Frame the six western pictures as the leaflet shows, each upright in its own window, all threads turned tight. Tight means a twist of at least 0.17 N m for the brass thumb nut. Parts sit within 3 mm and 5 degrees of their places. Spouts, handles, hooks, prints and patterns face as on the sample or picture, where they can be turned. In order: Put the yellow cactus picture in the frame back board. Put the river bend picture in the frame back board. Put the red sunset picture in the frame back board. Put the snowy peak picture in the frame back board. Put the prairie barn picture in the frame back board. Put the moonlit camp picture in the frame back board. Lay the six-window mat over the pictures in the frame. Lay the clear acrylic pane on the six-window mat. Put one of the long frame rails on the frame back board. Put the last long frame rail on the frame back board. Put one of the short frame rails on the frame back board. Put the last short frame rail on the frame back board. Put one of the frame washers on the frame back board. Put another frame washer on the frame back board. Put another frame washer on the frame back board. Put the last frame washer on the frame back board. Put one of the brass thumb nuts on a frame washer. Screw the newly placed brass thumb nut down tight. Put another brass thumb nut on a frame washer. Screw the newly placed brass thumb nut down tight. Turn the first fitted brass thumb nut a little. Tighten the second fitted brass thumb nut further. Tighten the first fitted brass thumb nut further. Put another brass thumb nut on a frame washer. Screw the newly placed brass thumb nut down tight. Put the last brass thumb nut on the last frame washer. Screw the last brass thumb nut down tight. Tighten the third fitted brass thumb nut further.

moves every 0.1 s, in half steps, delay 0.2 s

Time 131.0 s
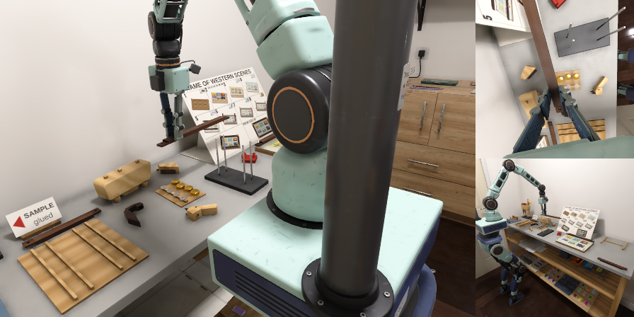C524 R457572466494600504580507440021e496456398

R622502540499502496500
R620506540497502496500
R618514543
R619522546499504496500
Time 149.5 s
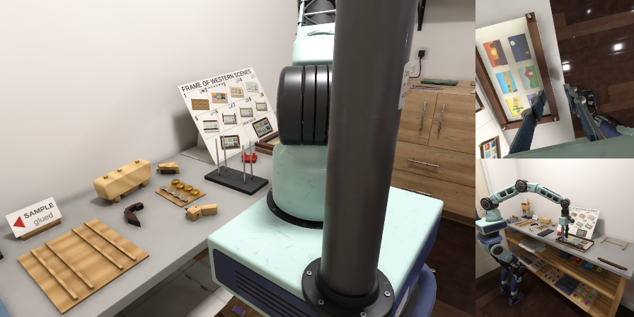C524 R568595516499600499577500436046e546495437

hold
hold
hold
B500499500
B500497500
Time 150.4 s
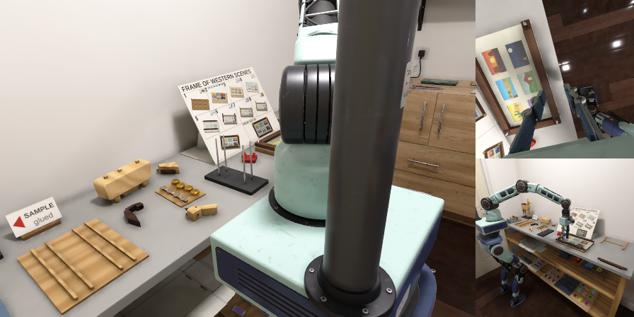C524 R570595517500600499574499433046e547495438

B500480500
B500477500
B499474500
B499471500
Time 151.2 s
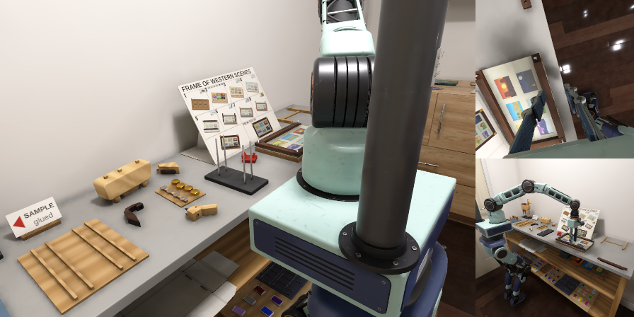C524 R584595532500600499574499433046e560495453

B499463500
B500462500
B500462500
R500500500 B500461500
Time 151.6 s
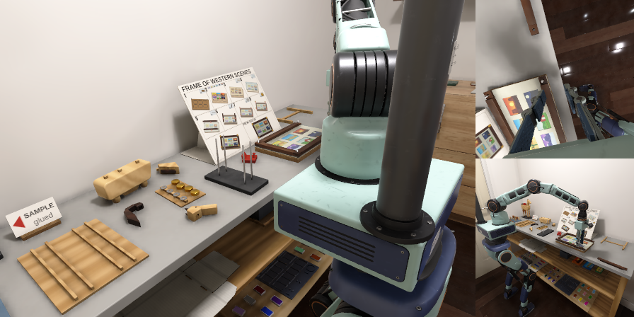C524 R595595544500600499574499433046e571495464

B499462500
B499462500
B500463500
B500464500
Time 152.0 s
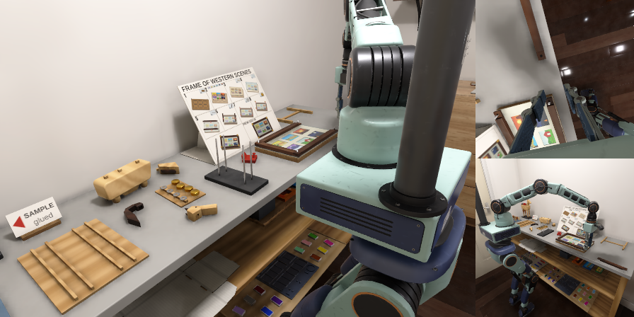C524 R608595558500600499574499433046e585495480

B500465500
B500467500
B500469500
B499472500
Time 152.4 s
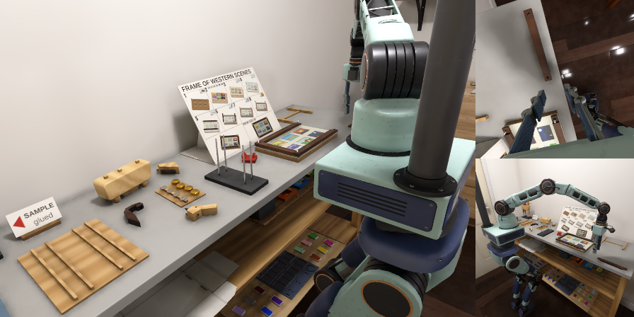C524 R617595568500600499574499433046e593495489

B499474500
B500477500
B500479500
B500483500
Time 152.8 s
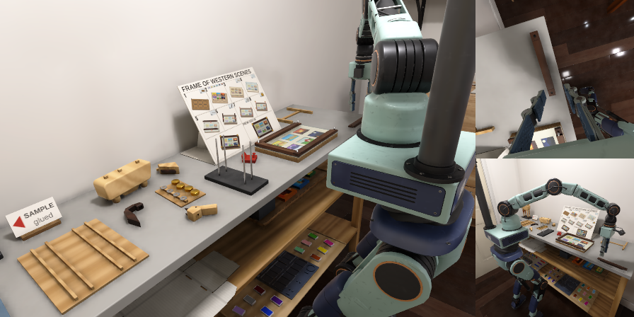C524 R626595578500600499574499433046e603495500

B500486500
B500489500
B500492500
hold
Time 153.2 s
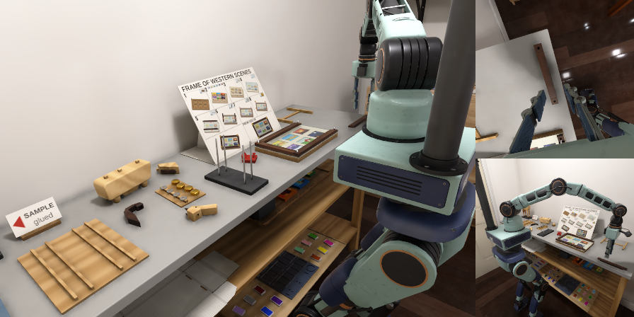C524 R630595583500600499574499433046e607495504

hold
hold
R499510504500500500492
R497522507
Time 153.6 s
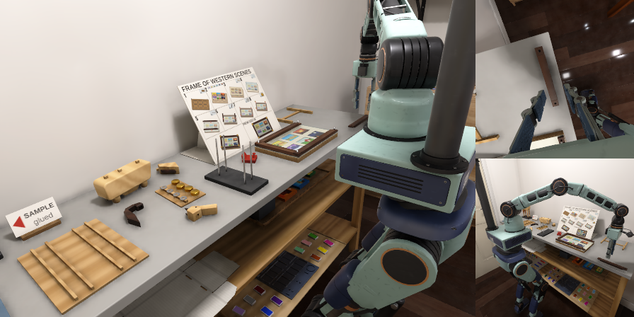C524 R631595584500600499574499433046e608495505

R494540511
R493548516
R495552515
R496546511502500500500
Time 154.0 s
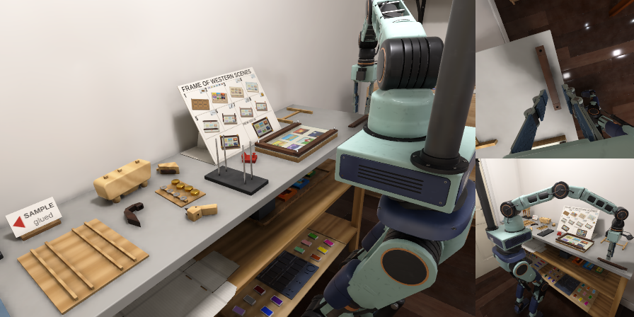C524 R630602586500600498574499433038e608500507

R497534507
R498522502
R500512500
R500504500
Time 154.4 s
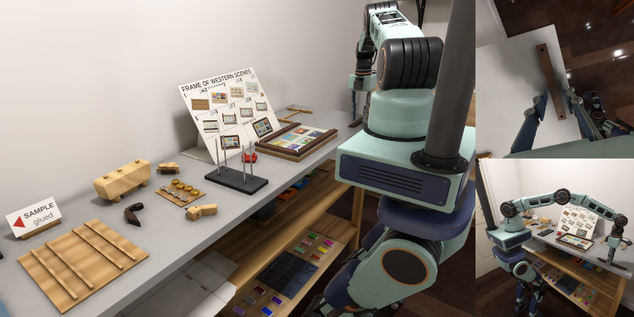C524 R630610588500600499574499433038e608508509

hold
R500500500500500500462
hold
hold
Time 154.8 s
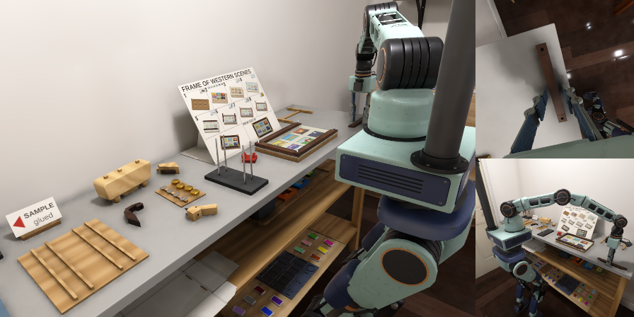C524 R630611588500600499574499433038e608509509

hold
hold
hold
hold
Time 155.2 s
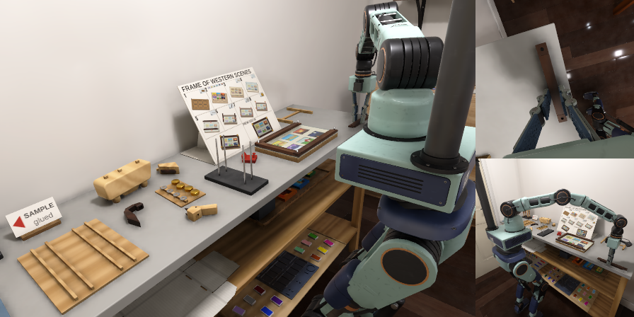C524 R630612588500600499574499433021e608509509

hold
R500488500
R496474501
R483462505500506500500
R461460511500514500500
R429470522500526500500
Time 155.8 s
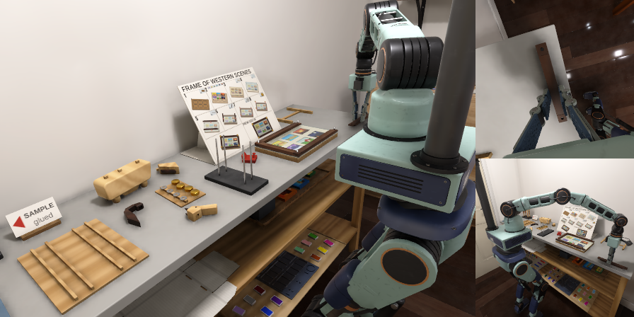C524 R629609588500600499574499433021e608507509

R402482529500540500500
R385490528498548500500
R379490525500554500500
R383488514500560500500
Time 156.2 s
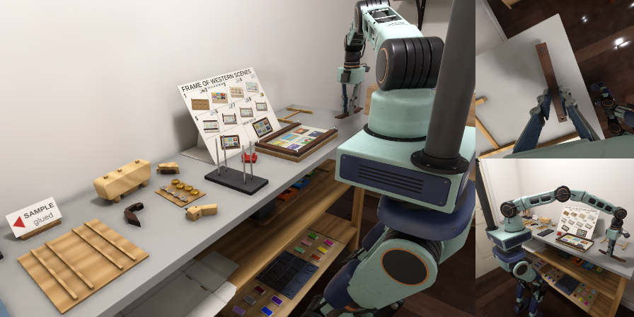C524 R615602592500600499560499420021e600506510

R388486501500564500500
R408488485502564500500
R423488472502566502500
R441488456500566502500
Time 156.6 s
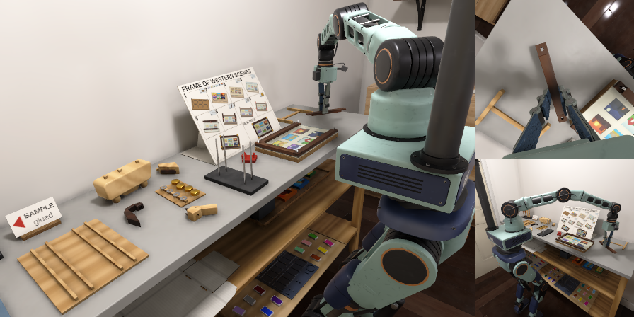C524 R587600595501600499513499401021e582505510

R456490441498564502500
R475492432498560500500
R488496427498556500500
R499504433500546500500
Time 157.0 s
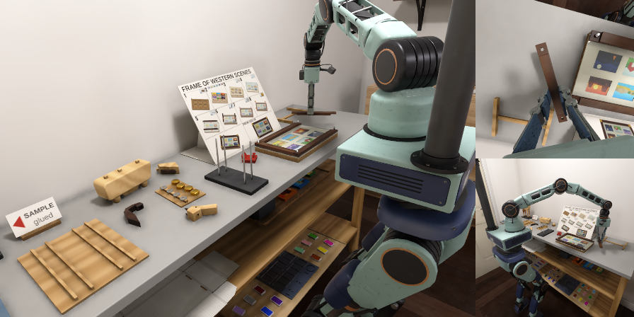C524 R575597584500600500466499406021e572490503

R506510444498534498500
R505510460498524498500
R503506475498514500500
R502502487498506500500
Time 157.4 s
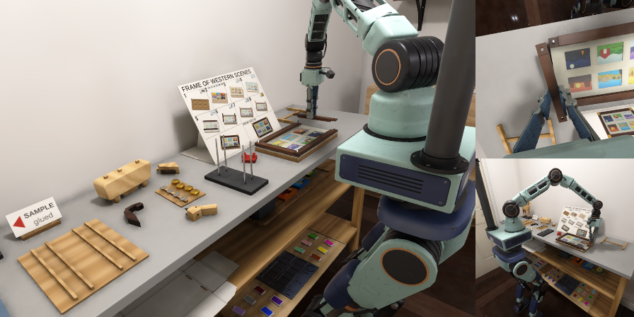C524 R575598571500600499438500422021e568480497

hold
hold
hold
R499510496
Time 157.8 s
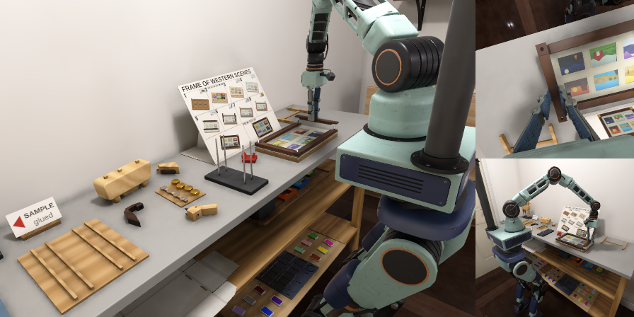C524 R575599569500600499434499425021e568480496

R499518494
R497520496
R498516500
R500512500
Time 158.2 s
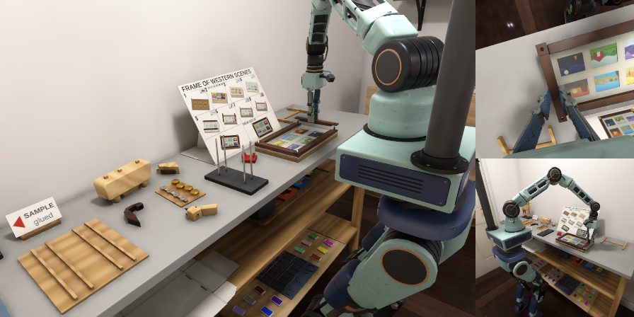C524 R575601568500600499434499425021e568480497

R502510500
R502512502
R500514502
R500510500
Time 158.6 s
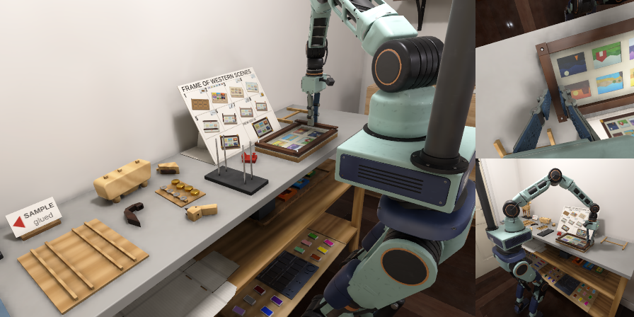C524 R575604568500600499434499425021e567482498

hold
hold
R500502500
R500498500
R502494500
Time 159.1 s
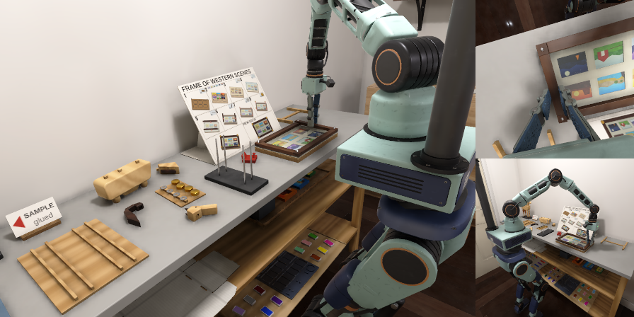C524 R575605568500600499434499425021e568482498

R504492499500500498500
hold
R502500498
R502506498
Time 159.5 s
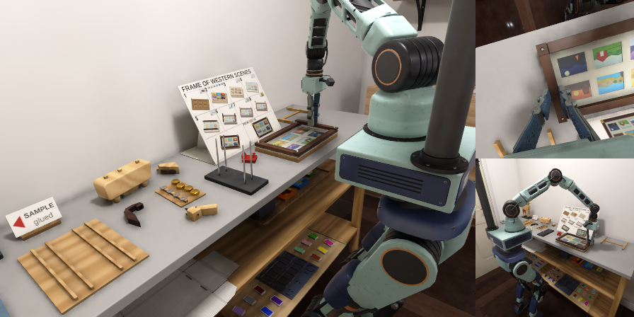C524 R575604568500600499434499425021e567482498

R502510498
R502510500
R502508500
hold
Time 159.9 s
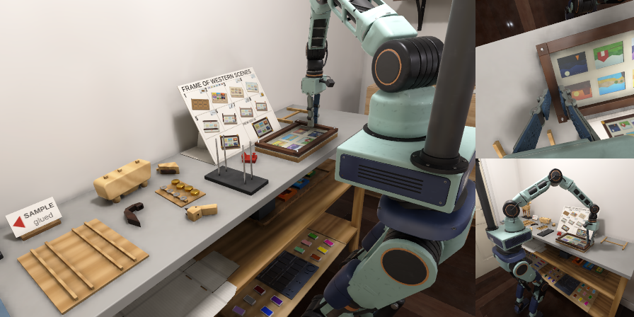C524 R575605568500600499434499425021e567482498

hold
R502502500
R504498499
R504494499
R504492497
R504494497500500498500
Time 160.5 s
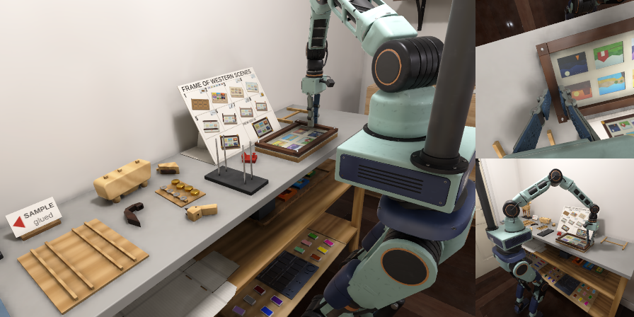C524 R575605568500600499434499425021e567483498

R502500500
R502506500
R502510500
R502510500
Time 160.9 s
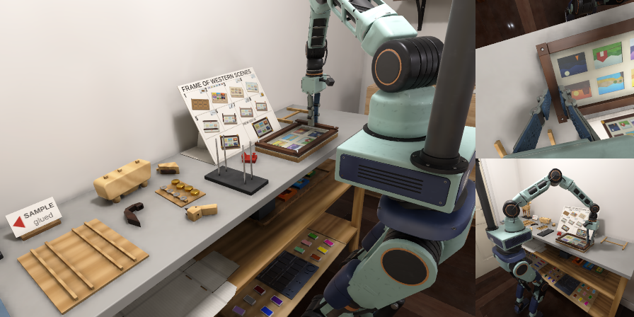C524 R575604568501600499434500425021e567482498

R502508500
hold
hold
R502502500
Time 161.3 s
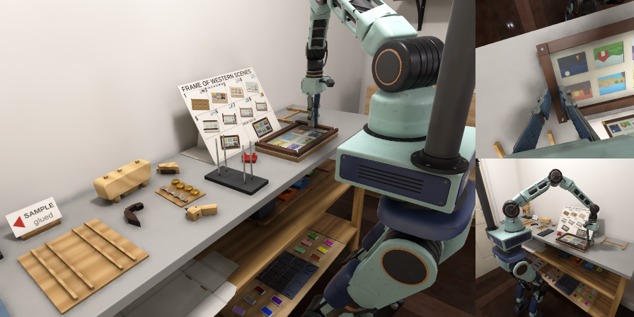C524 R575605568501600499434500425021e567483498

R502498500
R502494500
R504492499
hold
hold
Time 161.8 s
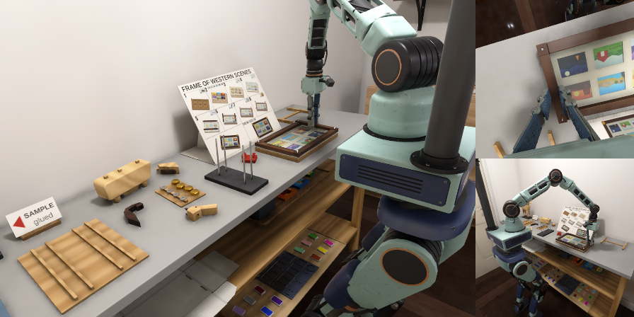C524 R575604568501600498434500425021e567483498

R502504500
R502508500
R502510500
R502508500
R502506498
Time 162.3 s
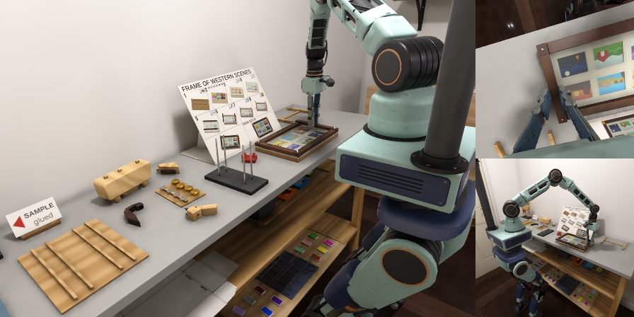C524 R575605568501600499434500425021e567483498

hold
hold
R500500500500500500500
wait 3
R500500500500500500512
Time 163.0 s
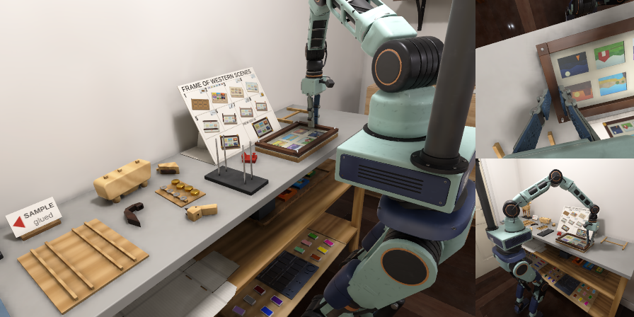C524 R575605568502600498434500425021e566483498

hold
hold
hold
hold
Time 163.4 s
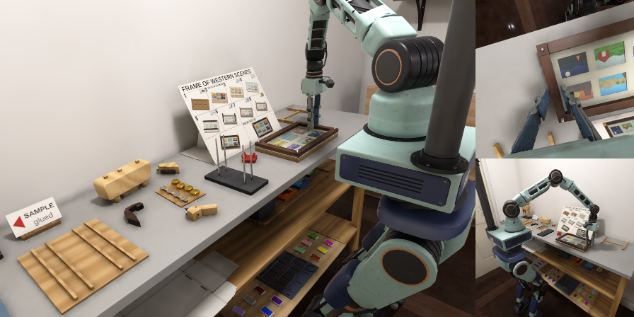C524 R575605568502600498434500425033e566483498

R500492500
R502480498500498500495
R489472484500488500500
R469470465500476500500
R445470445500462500500
